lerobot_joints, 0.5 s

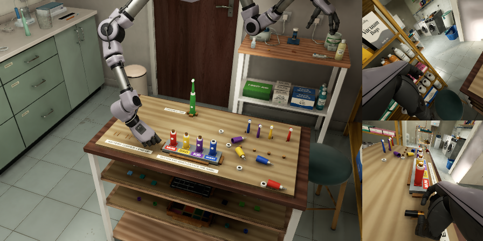R joints -36 42 73 113 -30 -57, 131 -463 37, -11 38 -92, 99 0 -12, 12, tips 15 28 108, 23 65 110, 5 43 74, -11 40 66, -27 38 59. L joints 24 2 120 2 -107 1, 520 278 461, 0 0 -100, -100 0 0, 96, tips 15 12 123, 26 -105 124, 5 -106 125, -16 -106 122, -40 -102 103. Torso joints 781. Base. Camera 975 -1224 953, -54 61 -58, 75 66 0
{"right_j1.pos": -35.9, "right_j2.pos": 42.0, "right_j3.pos": 73.3, "right_j4.pos": 112.8, "right_j5.pos": -30.2, "right_j6.pos": -57.4, "right_grip.pos": 12, "right_thumb_x.pos": 15.3, "right_thumb_y.pos": 27.7, "right_thumb_z.pos": 108.2, "right_index_x.pos": 22.6, "right_index_y.pos": 65.4, "right_index_z.pos": 109.8, "right_middle_x.pos": 5.0, "right_middle_y.pos": 43.4, "right_middle_z.pos": 74.2, "right_ring_x.pos": -11.3, "right_ring_y.pos": 40.2, "right_ring_z.pos": 65.6, "right_little_x.pos": -27.1, "right_little_y.pos": 37.7, "right_little_z.pos": 59.1, "left_j1.pos": 24.3, "left_j2.pos": 2.1, "left_j3.pos": 119.8, "left_j4.pos": 2.1, "left_j5.pos": -107.1, "left_j6.pos": 1.1, "left_grip.pos": 100, "left_thumb_x.pos": 15.0, "left_thumb_y.pos": 12.0, "left_thumb_z.pos": 123.1, "left_index_x.pos": 25.9, "left_index_y.pos": -105.4, "left_index_z.pos": 124.4, "left_middle_x.pos": 5.0, "left_middle_y.pos": -106.2, "left_middle_z.pos": 125.3, "left_ring_x.pos": -16.1, "left_ring_y.pos": -106.3, "left_ring_z.pos": 121.7, "left_little_x.pos": -39.7, "left_little_y.pos": -102.0, "left_little_z.pos": 103.2, "t1.pos": 781.4, "forward.pos": 0.0, "left.pos": 0.0, "turn_left.pos": 0.0}

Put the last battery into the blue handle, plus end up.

{"right_j1.pos": -30.6, "right_j2.pos": 39.0, "right_j3.pos": 65.4, "right_j4.pos": 112.7, "right_j5.pos": -33.9, "right_j6.pos": -61.1, "right_grip.pos": 5, "right_thumb_x.pos": 15.3, "right_thumb_y.pos": 31.7, "right_thumb_z.pos": 108.2, "right_index_x.pos": 21.5, "right_index_y.pos": 59.5, "right_index_z.pos": 109.9, "right_middle_x.pos": 5.0, "right_middle_y.pos": 43.9, "right_middle_z.pos": 73.8, "right_ring_x.pos": -11.6, "right_ring_y.pos": 39.9, "right_ring_z.pos": 65.0, "right_little_x.pos": -27.1, "right_little_y.pos": 37.7, "right_little_z.pos": 59.2, "left_j1.pos": 24.3, "left_j2.pos": 2.1, "left_j3.pos": 119.8, "left_j4.pos": 2.1, "left_j5.pos": -107.1, "left_j6.pos": 1.1, "left_grip.pos": 100, "left_thumb_x.pos": 15.0, "left_thumb_y.pos": 12.0, "left_thumb_z.pos": 123.1, "left_index_x.pos": 25.9, "left_index_y.pos": -105.4, "left_index_z.pos": 124.4, "left_middle_x.pos": 5.0, "left_middle_y.pos": -106.2, "left_middle_z.pos": 125.3, "left_ring_x.pos": -16.1, "left_ring_y.pos": -106.3, "left_ring_z.pos": 121.7, "left_little_x.pos": -39.7, "left_little_y.pos": -102.0, "left_little_z.pos": 103.2, "t1.pos": 781.4, "forward.pos": 0.0, "left.pos": 0.0, "turn_left.pos": 0.0}
